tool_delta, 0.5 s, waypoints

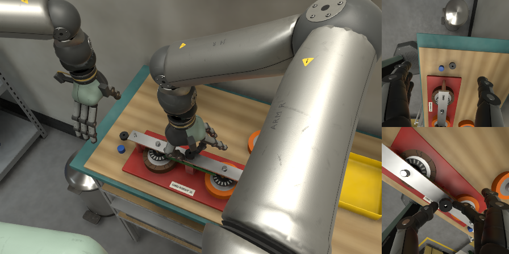R -29 712 426, 7 100 3, 93 -7 37, 27, tips 0 -23 145, 23 78 145, 0 21 147, -23 86 142. L -265 684 533, 0 100 -1, 42 1 91, 126, tips 0 76 145, 23 -74 147, 0 -74 146, -23 -74 146. Base. Camera 838, -3 82 58, 100 4 0

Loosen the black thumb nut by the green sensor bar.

R500501500500490632507t500496500i500523486m500503500r500514490 L500500500500500500500t500500500i500500500m500500500r500500500 B500500500
